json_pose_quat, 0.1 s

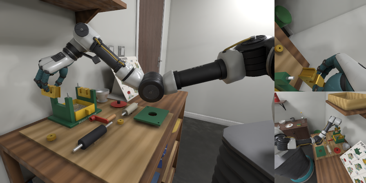R 696 -411 168, 37 -28 -88, 68 73 5, 18, tips 16 31 124, 24 63 125, 6 64 125, -10 41 57, -22 42 51. Base. Camera 488 129 303, -23 -93 -29, -97 23 2
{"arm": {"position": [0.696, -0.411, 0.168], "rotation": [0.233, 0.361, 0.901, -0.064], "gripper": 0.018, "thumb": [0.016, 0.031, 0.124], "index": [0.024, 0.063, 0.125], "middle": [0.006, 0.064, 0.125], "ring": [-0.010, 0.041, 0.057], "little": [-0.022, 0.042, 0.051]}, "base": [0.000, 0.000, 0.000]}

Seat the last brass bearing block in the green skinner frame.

{"arm": {"position": [0.673, -0.425, 0.178], "rotation": [0.250, 0.368, 0.896, -0.012], "gripper": 0.003, "thumb": [0.017, 0.056, 0.115], "index": [0.022, 0.049, 0.120], "middle": [0.006, 0.051, 0.119], "ring": [-0.010, 0.043, 0.056], "little": [-0.021, 0.041, 0.052]}}
